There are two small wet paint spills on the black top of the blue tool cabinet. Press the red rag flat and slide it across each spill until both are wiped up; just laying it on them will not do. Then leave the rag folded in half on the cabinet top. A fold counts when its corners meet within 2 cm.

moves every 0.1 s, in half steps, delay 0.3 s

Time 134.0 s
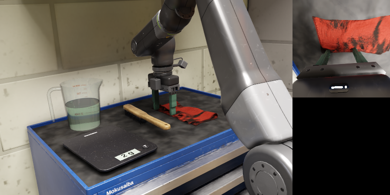C517 R511585490500600500561500420078e528479412

R494506502502496501500
R496506501501496502500
hold
hold
hold
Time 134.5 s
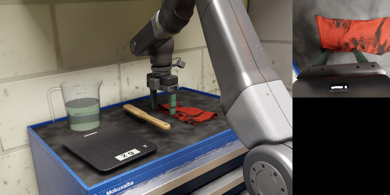C517 R510585491500600501563500422079e527480412

R498490499
R498476499500498500490
R503468497500494500490
R509468493500490500461
R511472493500486500500
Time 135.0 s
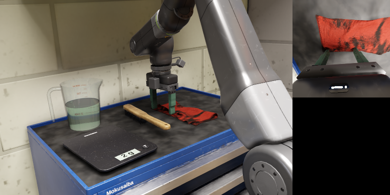C517 R510584491500600500563500423079e527479412

R509480495500486500500
R505488496
R501494498
hold
hold
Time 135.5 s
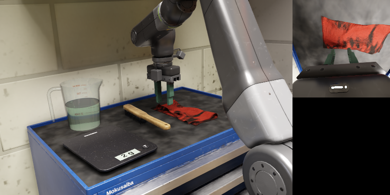C517 R512577490500600500571500429040e529477409

hold
hold
hold
hold
R502500499
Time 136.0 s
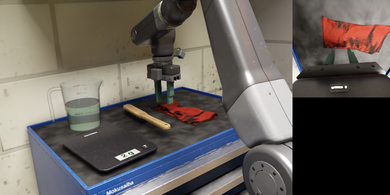C517 R512577490500600500571500429040e529477409

hold
hold
hold
R501500504501484502500
R501500510501468502503
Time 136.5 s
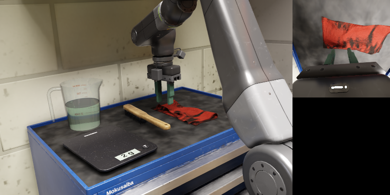C517 R512577490500600500571500429040e529477409

R502502514500464500500
R501502512500466500504
R503502512501466502500
R503500512501466502500
R501502512500466500500
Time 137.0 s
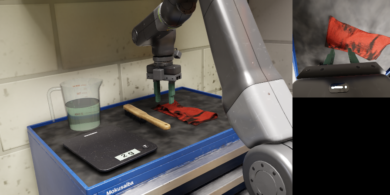C517 R512577493500600500585500447044e529478411

R499502513500464500503
R501500512501464502500
R503502510501466502500
R501502512500466500500
R499502513500466500500
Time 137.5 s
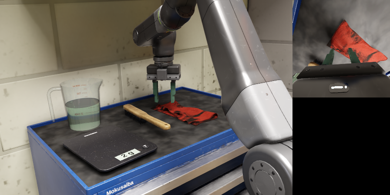C517 R512578497499600499597501478047e529480414

R501502512501466502500
R503504512502466501503
R503516510502472501500
R500526506500478500500
R501528502500488500500
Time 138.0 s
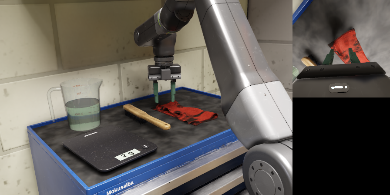C517 R512579501498600499599502510047e529483417

R500524500
R501514498
hold
hold
hold
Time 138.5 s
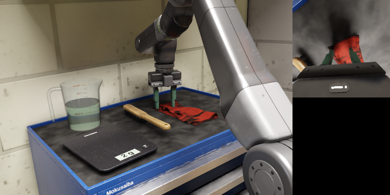C517 R513585502498600499597503524050e528485420

hold
R499504496500502500506
R497504497500502500511
R495504497500502500500
R495504497500504500516
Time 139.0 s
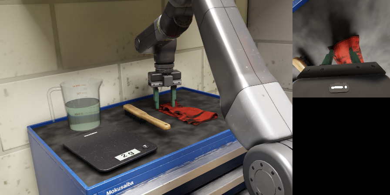C517 R513585502498600500597502524050e528485420

R493504498500506500500
R495504497498506501500
R495504497
R495500497501504502500
R495486495500502500500
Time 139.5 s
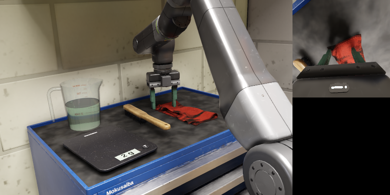C517 R511585502499600500598501521066e527486420

R492468494499502498500
R486460487
R481466483502500499500
R484480488
hold
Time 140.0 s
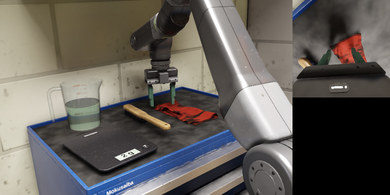C517 R510581502500600500598500518066e527485419

hold
R501500498
R501500498500498500484
R497504505500484500500
R495510512500470500472
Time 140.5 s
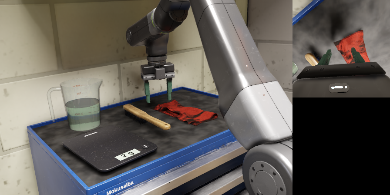C517 R507578500500600500598500519066e526483416

R493518512500466500500
R494522508500472500500
R497526503500484500500
R500522500
R501514498
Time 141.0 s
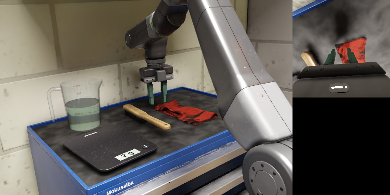C517 R506581502500600500592500539038e525485419

hold
hold
R499498498500500500490
R498498499500500500480
R497498497
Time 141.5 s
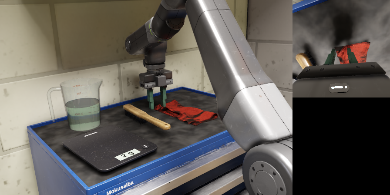C517 R506585503500600500590500543038e524487421

R497498497500500500482
R497498497
R497502497500500500495
R497502497500500500495
hold
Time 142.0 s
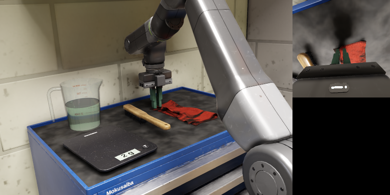C517 R505585503500600500590500543009e524487420

R497502497
hold
R497502497
R496500495
R495494495
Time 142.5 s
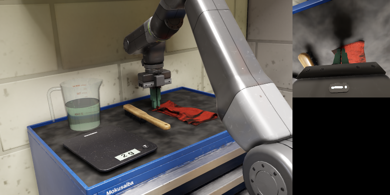C517 R504585502501600500590500543003e523487420

R495486495
hold
R499492498
hold
hold
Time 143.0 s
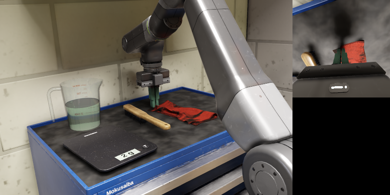C517 R503583502500600500590500543003e523486420

R493488491501490502500
R486480487501480502500
R481490484500472500500
R479506485500472500500
R485508490500482500500
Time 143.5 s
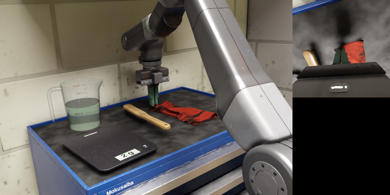C517 R502581501500600500588500547003e523486419

hold
hold
hold
R500506500
R499512498500500500509
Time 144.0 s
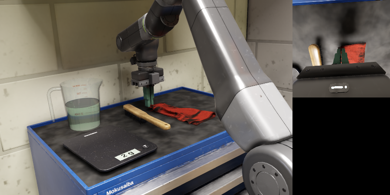C517 R498582499500600500579500561003e522485417

R498508499
R497500497500500500523
hold
R499496496502500499535
R499496496
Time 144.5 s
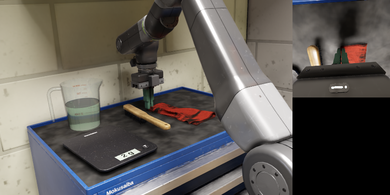C517 R498584499500600499580500561003e521486418

R499494496500500500515
R501484496500502500500
R502472493500504500511
R509468487500508500500
R512470484500510500500
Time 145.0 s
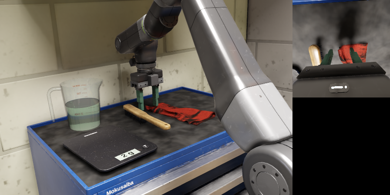C517 R498583498500600500580500560055e521485417

R508482490501508502500
R503494495
hold
hold
R513498486
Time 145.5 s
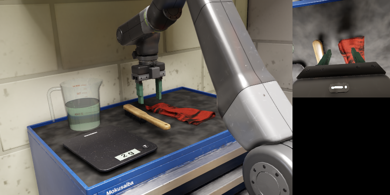C517 R499576496500600500584500555066e523482413

R526496472500502500497
R538494458500504500500
R547494445499504498500
R554492440500504500500
R557492437500506500496
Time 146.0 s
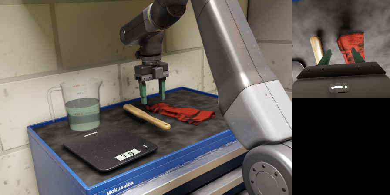C517 R503576492500600500584500554066e525479411

R559496434500506500500
R557502435499508498495
R553510436499508498500
R548516439500510500496
R538514450498508501500
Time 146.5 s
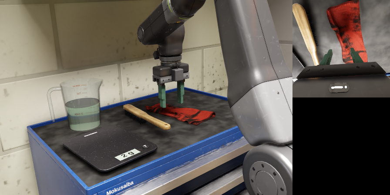C517 R518575475500600500587500550054e534470398

R527512463498506501500
R513506480
R504502493
hold
hold
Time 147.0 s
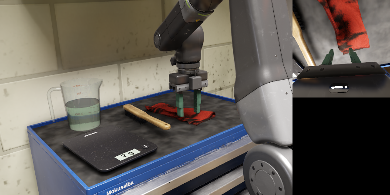C517 R529579463499600500590501543050e540465389

R499498498500516500503
R499498498500530500504
R498500501500536500500
R498500501500536500506
R498500501500536500500
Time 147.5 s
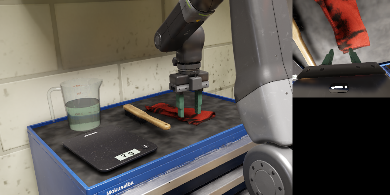C517 R529579462500600500593501536050e540465389

R498500501500534500500
R498500501500534500500
R498500501500536500503
R498500501500536500500
R498500501500534500500
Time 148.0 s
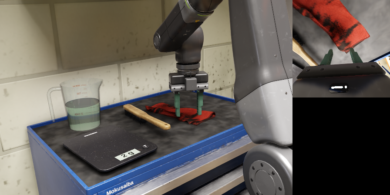C517 R528579463500600500600500503056e540465389

R498500499500534500500
R498500499500536500504
R498498501500536500500
R498498501500534500500
R498500501500534500500
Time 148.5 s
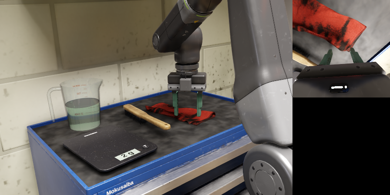C517 R527580463500600500595500469063e539465390

R498500499500536500504
R498500499500536500500
R500500500500534500500
R498500501500534500500
R498500501500532500500
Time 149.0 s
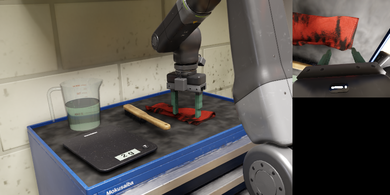C517 R527580464500600500579500439067e539466390

R499498498502520499500
hold
hold
R499500498500500500500
hold
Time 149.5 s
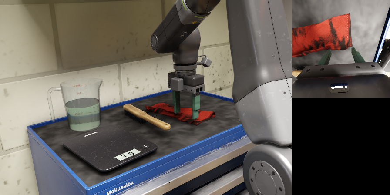C517 R526580464500600500561500421067e539466391

R499500498500500500477
R501500496
R500502492500502500460
R499504490500502500460
R501504489500502500461
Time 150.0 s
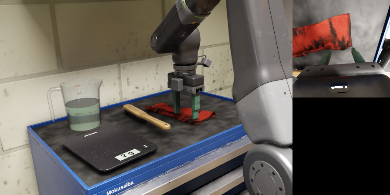C517 R526580464500600500561500421067e538466391

R501506489
R501510489
R502514491
R502516493
R502514493
